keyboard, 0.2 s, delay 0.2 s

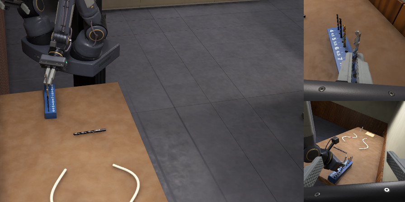R -554 848 1799, 58 7 -81, -73 -40 -55, 110. L -381 1072 1562, -14 51 -85, -99 1 16, 7. Camera 1158, 4 59 81, 100 -7 0

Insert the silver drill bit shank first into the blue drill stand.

L> d1 f7 s1 x7
